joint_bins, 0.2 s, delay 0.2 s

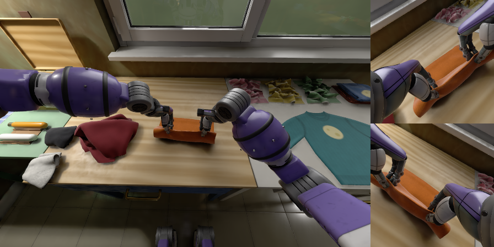R joints 54 26 -36 116 31 -96 47, 459 -75 850, -25 16 -95, 97 6 -24, 7, tips 17 33 125, 21 54 126, 4 55 125, -13 52 121. L joints 116 40 -113 109 64 -48 66, 477 70 848, -29 -10 -95, -92 29 25, 6, tips 16 -31 125, 22 -52 126, 3 -52 126, -13 -52 121. Torso joints 420. Base. Head 0 53. Camera 165 0 1293, 61 0 -79, 0 -100 0

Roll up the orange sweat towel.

145 118 128 89 144 119 114 0 128 128 128 128 128 128 128 128 128 128 128 128 121 110 135 86 169 108 87 0 128 128 128 128 128 128 128 128 128 128 128 128 128 128 128 128 128 128
